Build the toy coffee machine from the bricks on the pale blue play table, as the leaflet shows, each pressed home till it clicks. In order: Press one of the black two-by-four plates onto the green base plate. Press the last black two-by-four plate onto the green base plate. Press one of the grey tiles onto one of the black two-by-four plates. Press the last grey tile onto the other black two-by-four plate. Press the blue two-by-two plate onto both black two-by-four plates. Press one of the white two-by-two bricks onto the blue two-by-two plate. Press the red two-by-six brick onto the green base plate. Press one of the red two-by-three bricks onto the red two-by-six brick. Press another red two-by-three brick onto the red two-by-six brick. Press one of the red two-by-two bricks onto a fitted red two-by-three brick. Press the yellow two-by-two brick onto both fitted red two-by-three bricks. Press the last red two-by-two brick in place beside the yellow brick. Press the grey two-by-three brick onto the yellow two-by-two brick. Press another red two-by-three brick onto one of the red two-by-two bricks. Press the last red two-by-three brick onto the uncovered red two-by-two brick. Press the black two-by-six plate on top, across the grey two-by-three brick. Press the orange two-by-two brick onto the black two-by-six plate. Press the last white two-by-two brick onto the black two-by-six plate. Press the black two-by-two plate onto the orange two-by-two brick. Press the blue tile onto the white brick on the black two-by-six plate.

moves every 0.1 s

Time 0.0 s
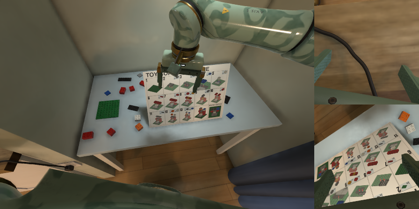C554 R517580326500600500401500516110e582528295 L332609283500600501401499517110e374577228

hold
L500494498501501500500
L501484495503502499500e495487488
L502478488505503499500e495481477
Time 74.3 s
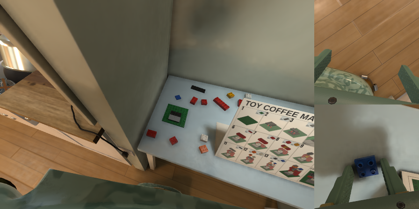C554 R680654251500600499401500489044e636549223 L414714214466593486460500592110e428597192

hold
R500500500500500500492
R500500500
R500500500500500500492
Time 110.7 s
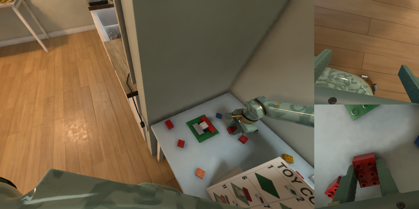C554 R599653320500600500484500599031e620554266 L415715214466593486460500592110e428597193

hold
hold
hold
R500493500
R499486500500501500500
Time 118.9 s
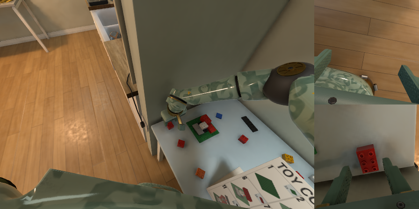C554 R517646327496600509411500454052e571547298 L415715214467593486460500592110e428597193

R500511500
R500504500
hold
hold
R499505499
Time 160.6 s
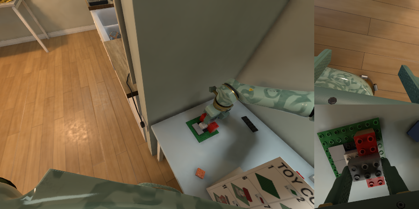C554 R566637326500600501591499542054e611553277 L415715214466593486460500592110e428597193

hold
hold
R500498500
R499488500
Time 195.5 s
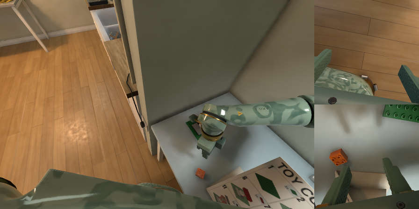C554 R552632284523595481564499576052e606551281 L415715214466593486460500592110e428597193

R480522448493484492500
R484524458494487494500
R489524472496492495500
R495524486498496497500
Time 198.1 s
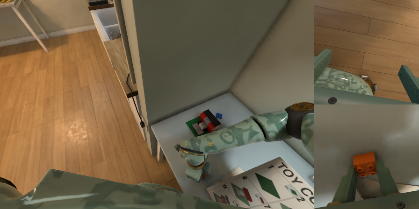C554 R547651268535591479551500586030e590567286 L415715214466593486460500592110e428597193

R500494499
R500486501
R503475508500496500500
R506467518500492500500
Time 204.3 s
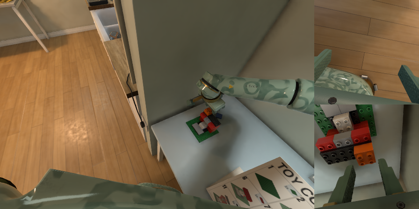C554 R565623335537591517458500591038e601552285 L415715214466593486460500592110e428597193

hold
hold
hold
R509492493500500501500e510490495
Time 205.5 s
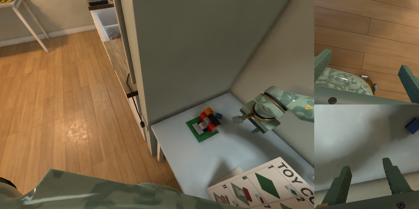C554 R602622309527595513459500591051e629544253 L415715214466593486460500592110e428597193

R550510465498500503500
R550510464498500504500
R549511465498501504500
R549511465498501504500
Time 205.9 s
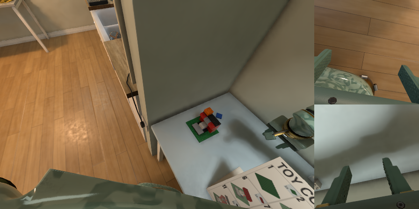C554 R622627295521597510459499591051e636543231 L414715214466593486460499592110e428597193

R550511465498501504500
R550511465498501504500
R550512465498500504500
R549513466498500503500
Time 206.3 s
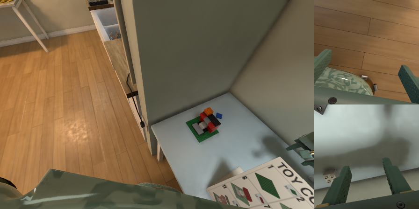C554 R643632280515599508459499591051e636541215 L414715214466593486460499592110e428597193

R549514465498501503500
R549515465498501503500
R547516467498500503500
R538518474499500503500
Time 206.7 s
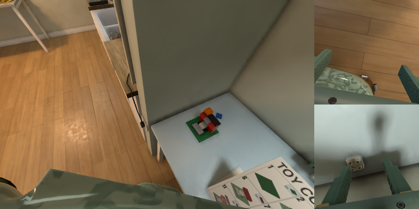C554 R663639266510599505460500592051e636540211 L414715214466593486460499592110e428597193

R527519481499500502500
R514519490
R505518496
R500511499
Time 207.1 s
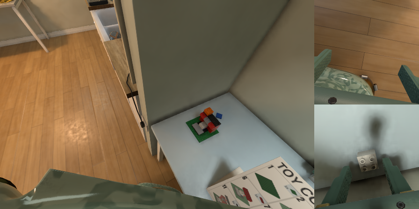C554 R669647262509600504460500592051e636543215 L414715214466593486460500592110e428597193

R500504500
hold
hold
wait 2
R499499500
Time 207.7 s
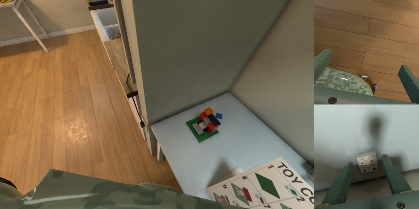C554 R669648262509599504460500592051e636543215 L414715214466593486460500592110e428597193

hold
hold
hold
R500506502500501500500
R501511503
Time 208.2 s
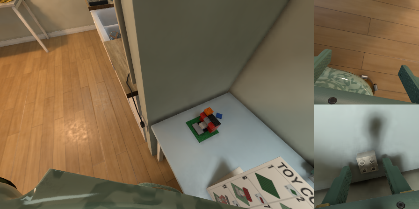C554 R669648263509599504460500592051e636543216 L415715214466593486460499592110e428597193

R501512502
R501509500
R500505499
hold
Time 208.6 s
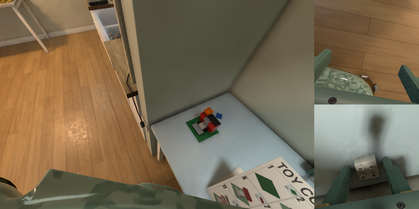C554 R669653263509600504461500592051e636546219 L414715214466593486460500592110e428597193

hold
R500500500500500500492
R500500500
R500500500500500500492
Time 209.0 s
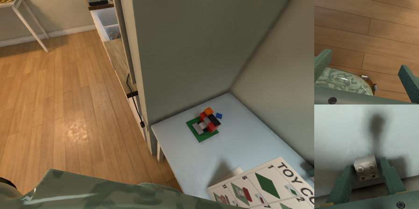C554 R669653263509600504461500592035e636546219 L414715214466593486460500592110e428597193

hold
R500500500500500500492
hold
R500499500500500500492
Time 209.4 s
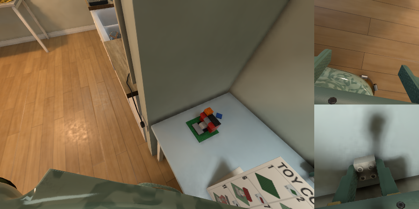C554 R669653263509600504461500592031e636546219 L415715214466593486460500592110e428597193

hold
hold
R499500500
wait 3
R500493500
R499486501
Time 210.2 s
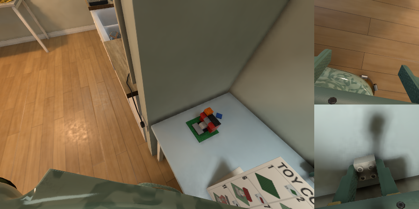C554 R669652263509600504461500592030e636545219 L414715214466593486460500592110e428597193

R492479505500504500500
R484476509500508500500
R471474518500513500500
R460475523500518500500
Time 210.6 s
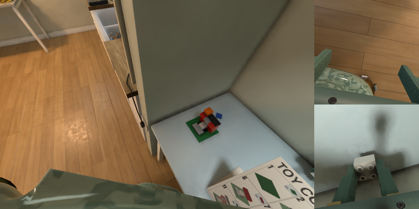C554 R662642267510599503471500596030e636541214 L414715214466593486460499592110e428597193

R454478527500521500500
R451482529500522500500
R451485529500522501500
R451486529500523501500
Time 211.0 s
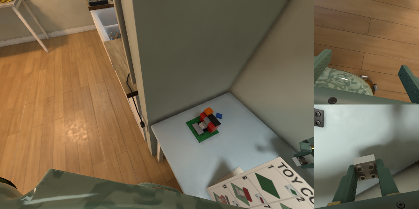C554 R642634279510599500502500600030e636542217 L415715214466593486460500592110e428597193

R450487529500523500500e500502529
R449488529500523500500
R450487530500522500500
R450489528500522500500
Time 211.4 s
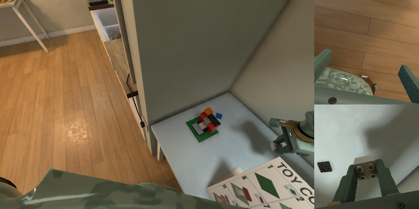C554 R622629291510599496534500594030e636543230 L415715215466593486460499592110e428597193

R450488529500523500500
R449488529500523500500
R449489529500523500500e486503544
R449490530501523500500
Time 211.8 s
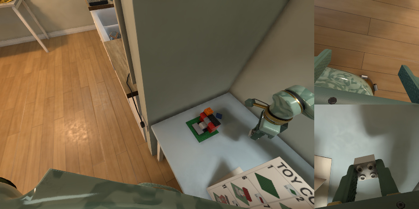C554 R600624303508599493563500578030e631545248 L415715214466593486460500592110e428597193

R450491530501523500500
R451492528501522501500
R456496525500519501500
R462499521500517500500
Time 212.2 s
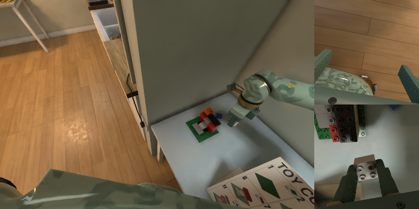C554 R580621315505599491584500555030e622548266 L415715214466593486460500592110e428597193

R472503516501513500500
R481506511501509500500
R490505506
hold
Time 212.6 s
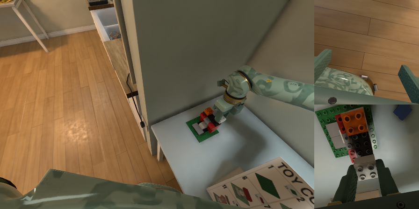C554 R571623320504599491591500542030e616551272 L415715214466593486460500592110e428597193

hold
hold
hold
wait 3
R501500499
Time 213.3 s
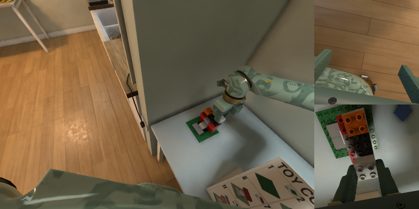C554 R571623320504599491591500542030e616551272 L415715214466593486460500592110e428597193

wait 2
R500499500
hold
R500501500
R499509500
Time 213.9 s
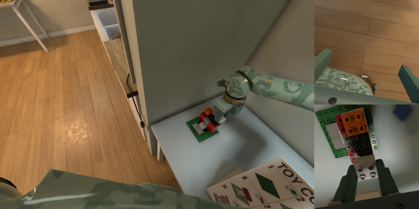C554 R572623320504600491591500542030e616551272 L415715214466593486460500592110e428597193

R498516500
R498515500
R499509500
R500504499
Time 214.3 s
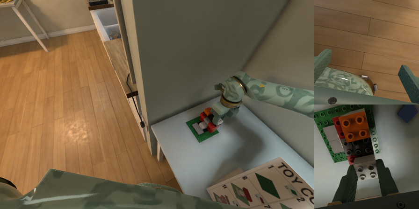C554 R571629320504599491591500542030e614554273 L415715214466593486460500592110e428597193

R500502499
R500503500
R500504500
R500506500
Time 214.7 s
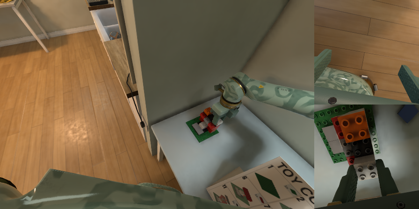C554 R571629320504600491591500542030e614555273 L415715215466593486460499592110e428597193

R500508500
R500509500
R500509500
hold
hold
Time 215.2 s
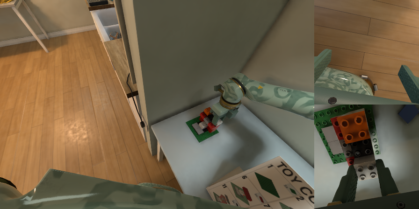C554 R571630321504600491591500542031e614555273 L415715215467593486460499592110e428597194

R500504499
R500500499
R500499500
R500499500500500500510
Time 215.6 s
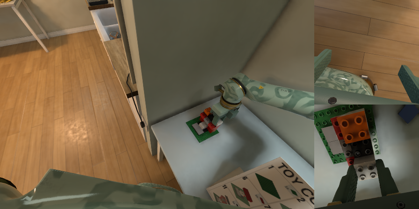C554 R571630320504600491591500542030e614555272 L414715214466593486460500592110e428597193

R500499500500500500508
hold
hold
R499498499
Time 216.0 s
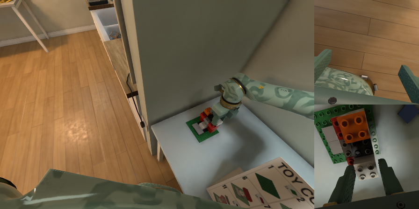C554 R571630320504600491591500542038e614555273 L415715214466593486460500592110e428597193

R499488499
R502479499500501500513
R510476491500504500500
R519480481501508500500
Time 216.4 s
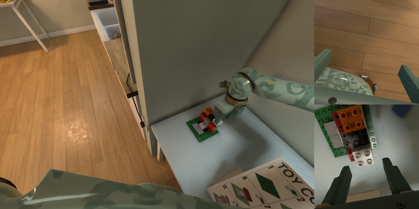C554 R574622317504600491592500539051e617551271 L415715214467593486460500592110e428597193

R530490470501513501500
R538501463501516501500
R541509460501517501500
R541513458502517500500
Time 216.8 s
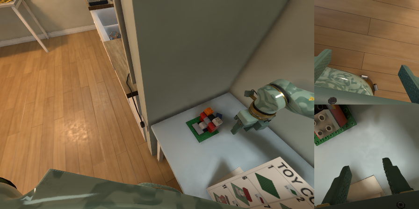C554 R589623302501600493599500517051e629549253 L414715214466593486460500592110e428597193

R540514458502517500500
R538515459501517500500
R537516458501518500500
R536517457502517499500
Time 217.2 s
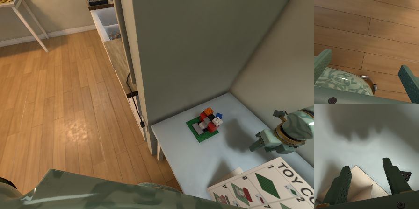C554 R605629285499600496600500491051e635547230 L414715214466593486460500592110e428597193

R533517455502517499500
R531517453502517499500
R529518453502516500500
R528521454501515500500
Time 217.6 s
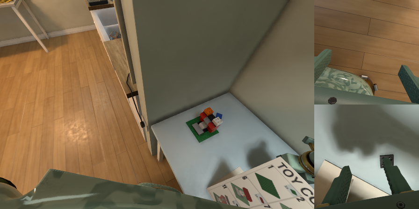C554 R618637265499600499595500468051e636540212 L415715214466593486460499592110e428597193

R523525464501512499500
R516528475501508499500
R509527486500504499500
R503523495
